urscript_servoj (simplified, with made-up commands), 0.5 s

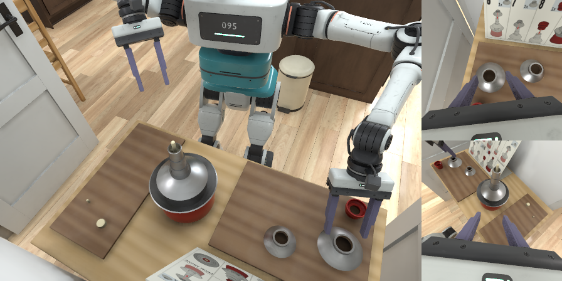R joints 143 61 -109 128 -71 67 -147, 414 -158 1092, 47 33 -82, 57 -82 0, 62. L joints 111 58 -123 84 -94 53 -143, 620 420 883, 46 7 -89, 14 -99 0, 78. Torso joints 300. Base. Camera 945 195 1587, -58 -22 -78, -28 96 -6
right: servoj([2.5036, 1.0708, -1.9042, 2.2375, -1.2448, 1.1771, -2.5700])
right: rq_move(131)
left: servoj([1.9341, 1.0062, -2.1433, 1.4695, -1.6418, 0.9312, -2.4917])
left: rq_move(100)
set_torso([0.300])
set_base([0.000, 0.000, 0.0000])

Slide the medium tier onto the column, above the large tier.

left: servoj([1.9032, 1.0063, -2.1396, 1.4292, -1.6342, 0.8963, -2.5262])
